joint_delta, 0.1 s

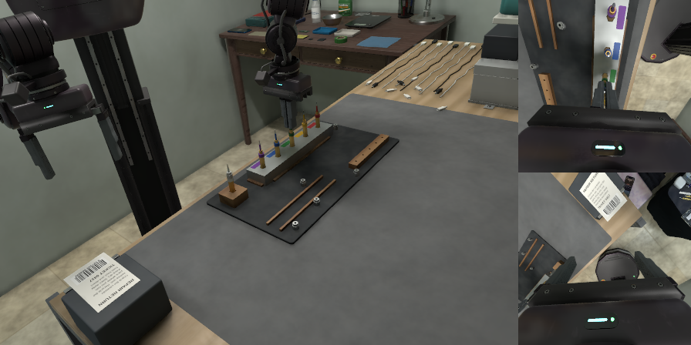R joints 10 -4 -24 113 2 -113 32, 460 -53 220, 16 7 -99, -16 -98 -10, 110. L joints 37 92 -72 120 -58 -16 -125, 289 390 99, 0 0 -100, -86 -51 0, 2. Torso joints 837. Base. Camera 1133 91 539, -82 20 -54, 31 94 -13

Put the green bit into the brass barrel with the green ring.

L500500500500500501500511 B500500500
